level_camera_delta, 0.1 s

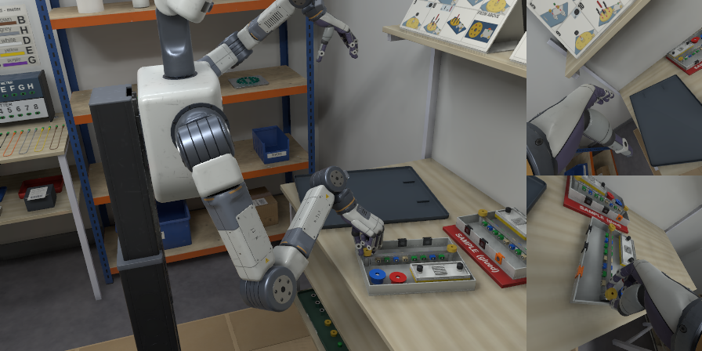R 232 761 1073, -1 100 -1, 94 0 -35, 5, tips 5 32 124, 25 59 125, 6 45 69, -10 42 61, -21 40 56. L 209 350 1526, 0 100 0, -97 0 -23, 96, tips 15 12 123, 21 -106 124, 4 -106 125, -13 -107 122, -28 -104 102. Base. Camera 814, -3 44 90, 100 6 0

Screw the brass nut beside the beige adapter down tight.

R500500500500500500495t512508498i494493497m500500500r500500500l500500500 L500500500 B500500500
